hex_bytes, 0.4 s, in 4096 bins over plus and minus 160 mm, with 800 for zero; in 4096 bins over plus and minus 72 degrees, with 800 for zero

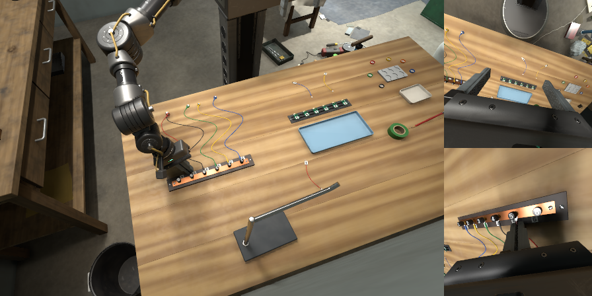R -148 744 347, 41 91 -7, -89 37 -28, 3. L 230 449 773, 0 100 0, 93 0 38, 110. Base. Camera 771, -4 87 50, 100 5 0

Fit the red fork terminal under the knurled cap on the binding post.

856804808800800800FFF800800800800800800000800800800
